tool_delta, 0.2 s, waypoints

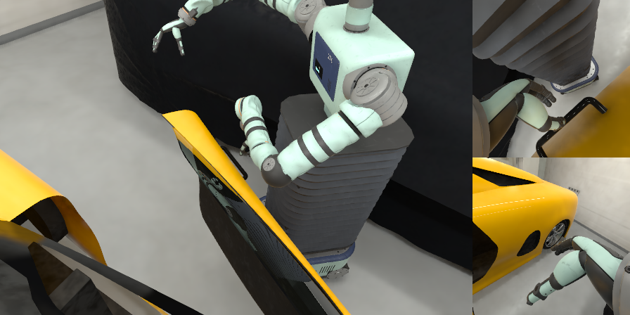R -207 581 1073, -7 87 -48, -98 2 19, 81, tips 13 -10 103, 18 89 104, 3 90 105. L 80 869 869, -41 87 -25, -75 -48 -45, 32, tips 12 -17 104, 18 -61 105, 4 -62 105. Camera 1608, 4 72 70, 100 -5 0

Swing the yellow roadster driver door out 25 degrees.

R500500500 L480496477500500500499t500501500i500500500m500500500
